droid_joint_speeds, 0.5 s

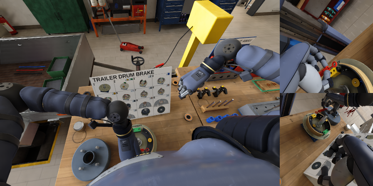R joints 112 98 -113 128 122 -78 -73, 290 -310 1091, 0 0 -100, -18 98 0, 13, tips 18 27 106, 17 66 107, 6 43 74, -10 41 66, -21 39 59. L joints 80 14 -106 127 108 -66 -91, 164 -1 992, -4 -21 -98, 98 -22 0, 1, tips 18 -35 106, 19 -56 108, 7 -45 64, -10 -43 57, -21 -42 52. Torso joints 800. Base. Head -19 56. Camera 117 -22 1499, 53 -18 -83, -33 -95 0

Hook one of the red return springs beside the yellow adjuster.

[0.00, 0.00, 0.00, 0.01, 0.00, 0.00, 0.01, 0.87, 0.000, 0.000, 0.000, 0.000, 0.000, 0.000, 0.000, 0.000, 0.000, 0.000, 0.000, 0.000, 0.000, 0.000, 0.000, -0.16, -0.05, -0.14, -0.16, -0.18, 0.07, -0.06, 1.00, 0.001, -0.002, 0.000, 0.000, 0.002, -0.003, 0.000, 0.000, 0.000, 0.000, 0.000, 0.000, 0.000, 0.000, 0.000, 0.000, 0.000, 0.000, 0.000, 0.00, 0.00]
